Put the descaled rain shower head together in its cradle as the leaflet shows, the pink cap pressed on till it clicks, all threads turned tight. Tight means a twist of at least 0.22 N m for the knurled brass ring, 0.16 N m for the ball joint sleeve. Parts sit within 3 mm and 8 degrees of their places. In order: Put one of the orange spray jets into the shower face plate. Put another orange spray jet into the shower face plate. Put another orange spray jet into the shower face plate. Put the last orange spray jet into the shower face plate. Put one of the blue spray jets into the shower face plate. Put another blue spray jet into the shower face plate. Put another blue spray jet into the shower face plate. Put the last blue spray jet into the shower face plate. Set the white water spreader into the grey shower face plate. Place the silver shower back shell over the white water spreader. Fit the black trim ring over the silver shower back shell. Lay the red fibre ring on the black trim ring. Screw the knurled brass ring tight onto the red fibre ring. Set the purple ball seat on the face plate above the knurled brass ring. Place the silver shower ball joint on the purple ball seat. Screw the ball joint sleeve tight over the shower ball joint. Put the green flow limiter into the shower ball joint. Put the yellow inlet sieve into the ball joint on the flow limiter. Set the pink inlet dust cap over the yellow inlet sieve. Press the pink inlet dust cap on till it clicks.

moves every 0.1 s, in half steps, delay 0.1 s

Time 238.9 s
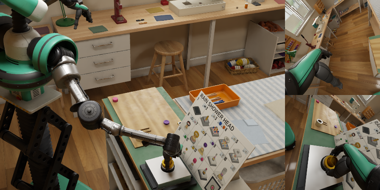C533 R532773534500600500526500597046t515514625i524575626m506575625r490540563l479539557e451711530 L422695719500600500440500420096t515512623i521394624m504394625r487393622l472396602e335688723

R498500498500600500500r500500497l500500498
R498502498500608500500r500500497l500500498
R498502498498610500500m500493498r500500497l500500498
R498500500498610500500e424530500
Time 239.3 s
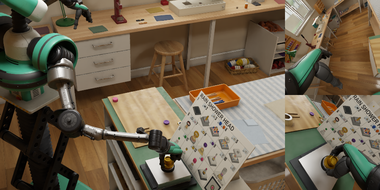C533 R533773534499600500583501556045t514515625i524575626m506575626r490540559l479540554e432717526 L421695719500600500440500420096t515512623i521394624m504394625r487393622l472396602e335688723

R498502502498610500500t502510499i500493499r500501498l500501498e442542519
R498502502500610500500
R498500500498610500500
R498500500498610500500r499501499l500501499
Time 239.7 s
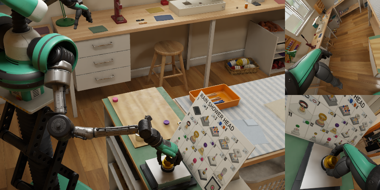C533 R533773533499600501599501485045t514515625i524575626m506575625r491541557l479541552e424726531 L421694719500600500440500420096t515512623i521394624m504394625r487393622l472396602e335688723

R500500502498610500500
R500500502498610500500
R500500502498610500500r500501499
R500500502498610502500
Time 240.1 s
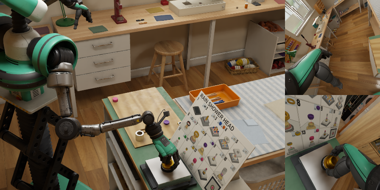C533 R532773533501600501562500421045t515514625i524575626m506575625r490542557l478542551e432736544 L421694719500600500440500420096t515512623i521394624m504394625r487393622l472396602e335688723

R500500502498604502500
R500498502498590502500
R500498502498568502500t501507499i499496499m500496499
R500498502498538502500t500502500i500499500m500499500
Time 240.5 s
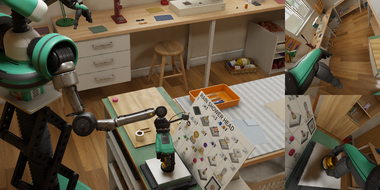C533 R532773533501600501504500400046t514514625i524574625m506575625r490542556l478542551e446737555 L421695719500600500440500420096t515512623i521394624m504394625r487393622l472396602e335688723

Rt500499500i500501500m500501500
Rt501499500i500502500m500501500
R500500502500498500500t501498500i500502500m500502500
R500500502500492500500t501497500i500502500m500502500
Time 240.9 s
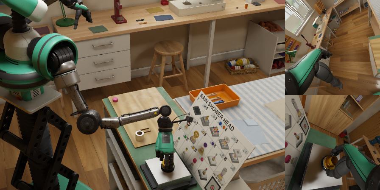C533 R532773533500600500499500400050t515512625i524577626m506577626r490542556l478542551e448737556 L421694719500600500440500420096t515512623i521394624m504394625r487393622l472396602e335688723

R500500502500476500500t500496500i500506500m500506500r500499502l500499501
R500500500502442500500t500499500r500497503l500499504e453500459
R500500500502412500500t500501500i499503500m500503500r500499506l500499503
R498498498502394500500r500499504l501499505
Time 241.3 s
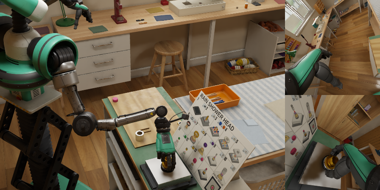C533 R533773534500600500533500406057t515510625i524582626m506583626r490540560l478540554e439737550 L422695719500600500440500420096t515512623i521394624m504394625r487393622l472396602e335688723

R498498500502392500500l501499504e424480432
R500498500502390498500r500500502l501499504
R500500502502390498500r500500502l500500502
R500498500502390498500r500500502
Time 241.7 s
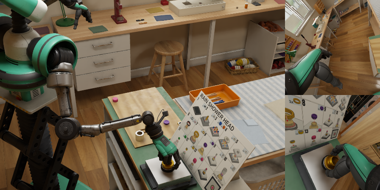C533 R532773534499600500589501454056t515511625i524582626m506583626r490540563l479539559e426732537 L421695719500600500440500420096t515512623i521394624m504394625r487393622l472396602e335688723

R500498500502392498500r500500502l500500501
R500498498502392498500r500500502
R500500498502392498500
R500498498504392498500
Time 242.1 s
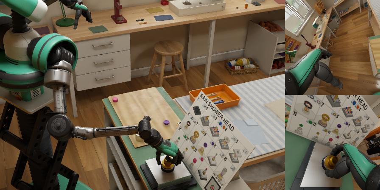C533 R532773534499600499596501527056t515511625i524582626m506583626r490540566l479539560e426721527 L421694719500600500440500420096t515512623i521394624m504394625r487393622l472396602e335688723

R500498500504392500500
R502498502504390500500
R502498502502390498500
R500498500502390498500
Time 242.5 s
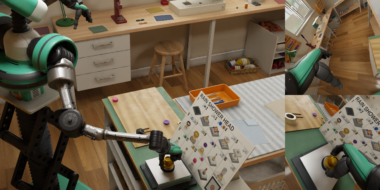C533 R532773534500600500552500586056t515511625i524582626m506583626r490540566l479539560e442715527 L421694719500600500440500420096t515512623i521394624m504394625r487393622l472396602e335688723

R500498500502400500500t500504500i500496500m500495500
R500496500500426500500t500505500i500495500m500494500
R500496498500456500500t500505500i500495500m500494500
Rt500499500i500495500m500494500
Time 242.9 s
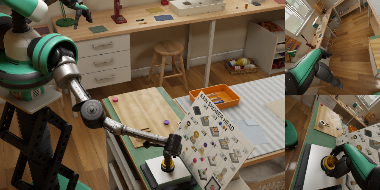C533 R532773534500600500501500600049t515514625i523578626m506577626r490540566l479539560e459708533 L422695719500600500440500420096t515512623i521394624m504394625r487393622l472396602e335688723

R500498500500494500500i500495500m500494500
Rt499500500i500499500m500499500
Rt500506499i500498499m500498498l500500499
Rt500511499i500497499m500496498r500500497l500500497
R500500500500518500500t501511499i500495499m500494498l501500497
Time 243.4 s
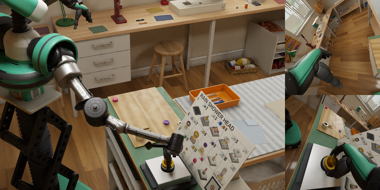C533 R532773534500600500498500600047t515513624i524575625m506575625r490540566l478539559e460708534 L421695719500600500440500420096t515512623i521394624m504394625r487393622l472396602e335688723

R500500500500540500500t500511499r500500497
R500500498500568500500i499495500r500500497l501501498
R500500498498588500500t501511499l501500498e405534464
R500500498498600500500r500500497l500500498
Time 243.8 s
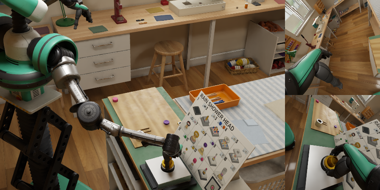C533 R532773534500600500530500595046t515514624i524575625m507575625r490540562l479540556e447713529 L421695719500600500440500420096t515512623i521394624m504394625r487393622l472396602e335688723

R500500500500602500500r500500497l500500498
R500502500500602500500
R498502500500602500500r500501498l500501498
R498500500500602500500
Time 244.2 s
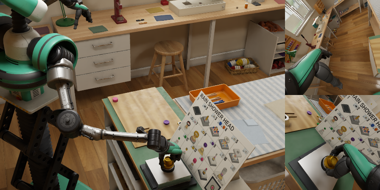C533 R533773534499600500585501553046t515514624i524575626m507575625r490540559l479540553e430718525 L421695719500600500440500420096t515512623i521394624m504394625r487393622l472396602e335688723

R498500500498604500500e460528513
R500502500498604500500t502510499i499494499m500493499r499501499l500501499
R500500500498602500500
R500500500498586500500
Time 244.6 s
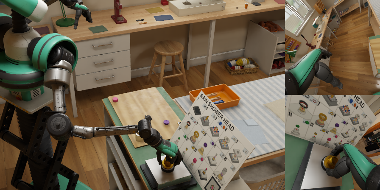C533 R533773534500600501599500485045t514515624i524575626m507575626r490541557l478541552e424725530 L421695719500600500440500420096t515512623i521394624m504394625r487393622l472396602e335688723

R500500498498564502500r500501499
R498500498498538502500
hold
Rt504509499m499492498r500501499l500500499
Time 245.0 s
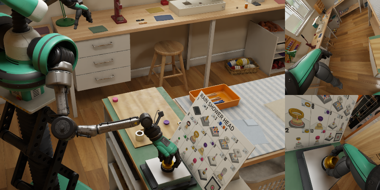C533 R533773534500600500586500449045t514515624i524574626m507576626r490542556l478542551e427730535 L422695719500600500440500420096t515512623i521394624m504394625r487393622l472396602e335688723

hold
hold
R498502500t504513499i499494499m499491498l500500501
R498504500500504500500t505522496i498489498m499486496r500500501l501500501
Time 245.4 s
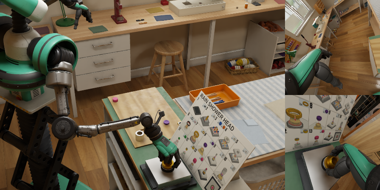C533 R533773534500600500586500449045t515515624i524574626m507576626r490543556l478542551e427730535 L422695719500600500440500420096t515512623i521394624m504394625r487393622l472396602e335688723

R498504498500520500500t505530493i498485497m499483495
R498502498500536502500i498485496m499483494
R498502498500548502500
R498502498500550502500r500501499
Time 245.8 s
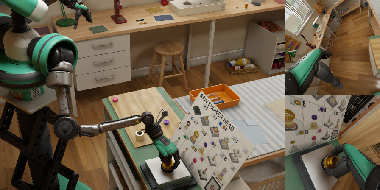C533 R533773534500600500574500433043t514516624i524573625m507575626r490543557l479542551e430732538 L421695719500600500440500420096t515512623i521394624m504394625r487393622l472396602e335688723

R498502498498550502500t506530493i498486497l500500499
R496502498498550502500
R496502498500552500500t509530493
R496502498500550500500t511530493e535506525
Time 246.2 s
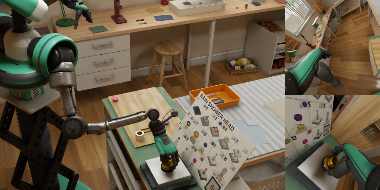C533 R533773534501600500548500412043t511516624i525572625m507576626r490543556l478542551e436735545 L422695719500600500440500420096t515512623i521394624m504394625r487393622l472396602e335688723

R496502498500534502500
Rt513530492m498481494
R494502498500506502500
Rt514530492
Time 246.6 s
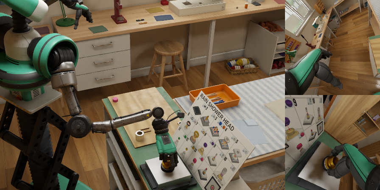C533 R534773534501600500536500407043t511516624i525572625m508576626r490543556l478542551e439735546 L422695719500600500440500420096t515512623i521394624m504394625r487393622l472396602e335688723

hold
Rt508516498i498494499m499490498
Rt499500500i500499500m500499500
Rt499499500i500501500m500501500
R494502498t500499500i500501500m500501500
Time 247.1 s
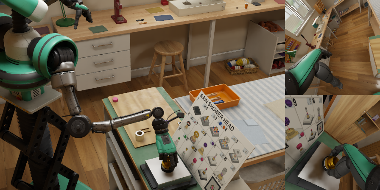C533 R533773534500600500536500407046t511514624i526573625m508577626r490543556l478542551e439735546 L422695719500600500440500420096t515512623i521394624m504394625r487393622l472396602e335688723

Rt500499500i499501500m500502500
Rt500498500i499502500m500503500
R500498502t501495500i499508500m499505500r500498503l500499503
R500494502t503497500i498509500r500499503
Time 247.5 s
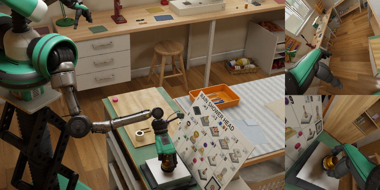C533 R533773533500600500534500406051t511512624i525577626m508580626r490543556l478541551e439735546 L421694719500600500440500420096t515512623i521394624m504394625r487393622l472396602e335688723

R500482500t503499500i499505500m499502499r500498506l501498506
R500466500t502501500i499500500m499500499r500499504l501499503
R500442504t501501500
R500418512t501501500r500500502l500500502
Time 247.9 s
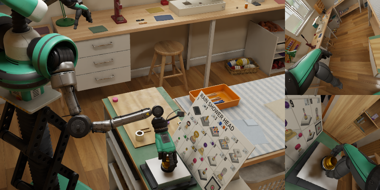C533 R532769534500600500534500406057t514510624i524583626m506583625r490541562l479539556e440734546 L421695719500600500440500420096t515512623i521394624m504394625r487393622l472396602e335688723

R501420538500498500500t501505500i500495500m500495500r500499504l500500504
R502450574500496500500t501505500
R500486602500494500500t500505500i500495500m500495500e525502521
R501510614500494502500t500504500i500496500m500496500e523506527
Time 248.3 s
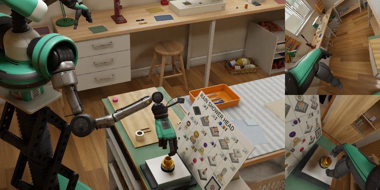C533 R533756544501600500536500407048t515515624i524578626m506578625r490540566l479539560e445734548 L421694719500600500440500420096t515512623i521394624m504394625r487393622l472396602e335688723

R501524616500494502500i500498500m500499500e523510535
R503530614500494500500t501512498i500493499m500495499r500500498l500500498e523512543
R503530612500494500500t500501500i500498500m500499500r499500500l500499500e523512547
R503528614i500501500r500500501e525510551
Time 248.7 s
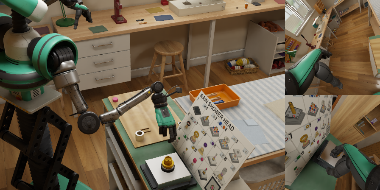C533 R534761567500600500540500408035t515523623i524572625m506574625r490540565l478539559e450736556 L421695719500600500440500420096t515512623i521394624m504394625r487393622l472396602e335688723

R503528614502494500500
R503528614500494500500
R503528614500494500500
R503528614500494500500
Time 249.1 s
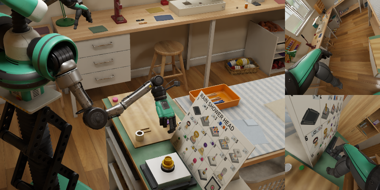C533 R535767590500600499543499410041t515519624i524575625m506574625r490540566l478538560e455737568 L421695719500600500440500420096t515512623i521394624m504394625r487393622l472396602e335688723

R501528614502494500500
R501530614502494500500
R501534608
R500544596502496500500
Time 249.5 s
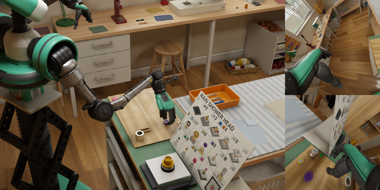C533 R535773613500600499547500411041t515519624i524575625m506574625r490540566l478538560e459737584 L421694719500600500440500420096t515512623i521394624m504394625r487393622l472396602e335688723

R500548570502496500500e505494548
R499546536
R500534512
R500518502
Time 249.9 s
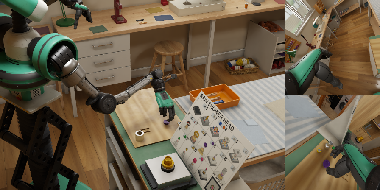C533 R536782625499600500548500412041t515519624i524575625m506574625r490540566l478538560e459737591 L421695719500600500440500420096t515512623i521394624m504394625r487393622l472396602e335688723

hold
hold
hold
R498510498
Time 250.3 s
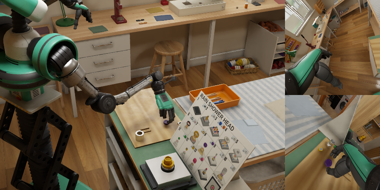C533 R536783625500600500548500412041t515519624i524575625m506574625r490540566l478538560e459737591 L421695719500600500440500420096t515512623i521394624m504394625r487393622l472396602e335688723

R498520498t500503500i500497500m500498500
R500526498t500505500i500495500m500496500
R500522500i500495500m500496500
R500512500t500504500i500495500m500496500
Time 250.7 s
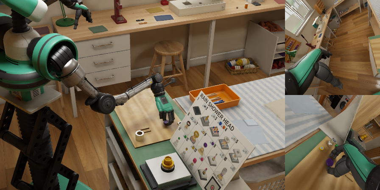C533 R536787625500600500548500412033t515523624i524570625m506571625r490540566l478538560e458737591 L421695719500600500440500420096t515512623i521394624m504394625r487393622l472396602e335688723

Rt500504500i500495500m500496500
Rt500504500i500495500m500496500
Rt500504500i500495500m500496500
Rt500501500i500499500m500501500
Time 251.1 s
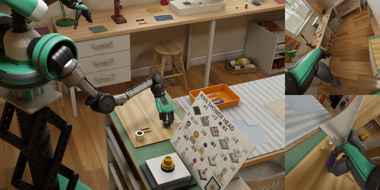C533 R535788625500600500548500412026t515525625i524566626m506567625r490540566l478538560e458737591 L421695719500600500440500420096t515512623i521394624m504394625r487393622l472396602e335688723

R500500500t501505499i500498499m500499499r500500499l501501499
Rt501508498i499497499m500498499r500500497l501500497
R500492498i499496499m500497499l501500497
R500476494i499495499m500496499r500500497
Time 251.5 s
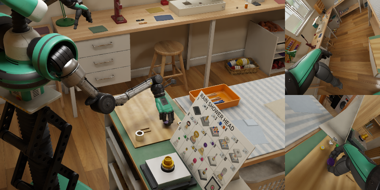C533 R535788625500600500548500412025t515527624i524566626m506567625r490540564l479539557e458737591 L421695719500600500440500420096t515512623i521394624m504394625r487393622l472396602e335688723

R499462472r500500497l501500497
R499458438r500500497
R498458408500498500500t500507499r500500497l500500498
R499456394
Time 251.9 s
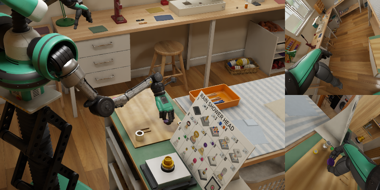C533 R535780614500600500549500413025t515526624i524565626m506566625r491540560l479539555e457738582 L421695719500600500440500420096t515512623i521394624m504394625r487393622l472396602e335688723

R499456392m500498500r499501498l500501499
R497456392
R497456392e484490418
R497454390t501508498m500497499r500501499l500501499
